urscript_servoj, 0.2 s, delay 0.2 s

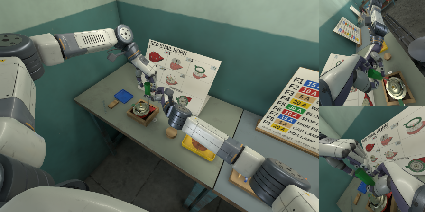R joints 53 -2 -80 72 -7 -25 141, 571 287 164, 4 95 -31, 100 -4 0, 12, tips 15 27 124, 16 63 125, 7 45 63, -10 42 57, -22 41 51. L joints 95 55 -104 77 131 -69 -77, 571 292 205, 0 1 -100, -3 100 1, 24, tips 15 -20 124, 15 -74 126, 6 -43 74, -10 -40 66, -22 -39 59. Torso joints 777. Base. Head 24 48. Camera 122 33 646, 61 27 -74, 41 -91 0
servoj([0.9190, -0.0276, -1.3933, 1.2641, -0.1289, -0.4346, 2.4593]) # right
rq_move(224) # right
set_thumb([0.015, 0.027, 0.124]) # right
set_index([0.016, 0.063, 0.125]) # right
set_middle([0.007, 0.045, 0.063]) # right
set_ring([-0.010, 0.042, 0.057]) # right
set_little([-0.022, 0.041, 0.051]) # right
servoj([1.6579, 0.9540, -1.8185, 1.3385, 2.2892, -1.2094, -1.3418]) # left
rq_move(191) # left
set_thumb([0.015, -0.020, 0.124]) # left
set_index([0.015, -0.074, 0.126]) # left
set_middle([0.006, -0.043, 0.074]) # left
set_ring([-0.010, -0.040, 0.066]) # left
set_little([-0.022, -0.039, 0.059]) # left
set_torso([0.777])
set_base([0.000, 0.000, 0.0000])
set_head([0.4197, 0.8375])

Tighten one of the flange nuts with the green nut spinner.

servoj([0.9242, -0.0267, -1.3949, 1.2678, -0.1228, -0.4382, 2.4585]) # right
rq_move(255) # right
set_thumb([0.016, 0.040, 0.121]) # right
set_index([0.017, 0.051, 0.121]) # right
set_middle([0.006, 0.045, 0.063]) # right
set_ring([-0.011, 0.042, 0.056]) # right
set_little([-0.022, 0.042, 0.050]) # right
servoj([1.8659, 1.1063, -2.0638, 1.6947, 1.9212, -0.7167, -0.4088]) # left
set_little([-0.021, -0.039, 0.059]) # left
set_torso([0.775])
set_base([0.000, 0.000, -0.0004])
set_head([0.4180, 0.8374])
